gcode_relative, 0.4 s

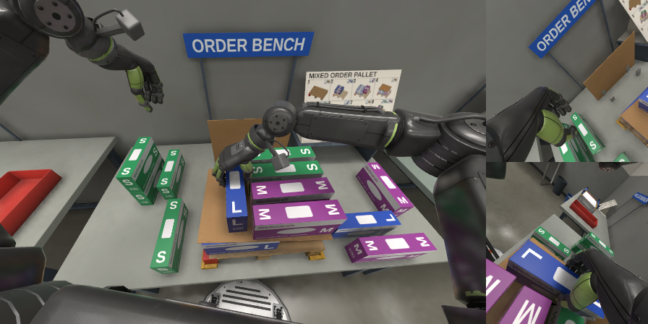R 378 75 269, 1 0 -100, -22 97 0, 47, tips 15 15 124, 21 77 125, 4 78 125, -12 78 122, -26 78 109. L 471 303 448, 0 0 -100, -100 1 0, 30, tips 15 -24 124, 21 -69 125, 4 -69 126, -13 -70 122, -27 -72 109. Base. Camera 102 13 655, 67 9 -73, 14 -99 0

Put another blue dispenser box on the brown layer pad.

T1 G91 G1 X-0.8 Y1.4 Z1.0 A0.0 B0.0 C0.0 S60.3
T1 M100 (thumb) 0.4 -17.2 1.2
T1 M100 (index) 0.1 12.7 0.1
T1 M100 (middle) -0.1 10.5 0.2
T1 M100 (ring) -0.1 8.1 -0.9
T1 M100 (little) -1.1 7.2 0.0
T2 G91 G1 X0.0 Y0.0 Z0.0 A0.0 B0.0 C0.0 S29.8
